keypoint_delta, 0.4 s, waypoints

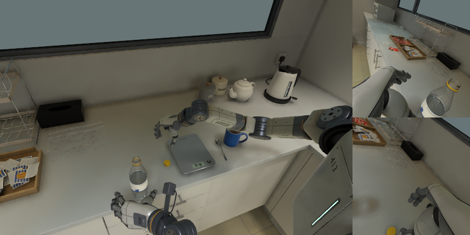R -13 591 588, -12 99 -6, -79 -6 62, 55, tips 15 12 124, 24 82 125, 6 82 125, -10 40 66, -21 39 60. L -96 594 342, -14 56 82, 99 2 16, 96, tips 15 12 123, 21 -106 124, 4 -106 125, -13 -107 122, -28 -104 102. Camera 754, 3 63 78, 100 -5 0

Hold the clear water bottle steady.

R489551491538497517522506511t500500500i500500500m500500500r500500500l500500500 L496536515510503494509509500
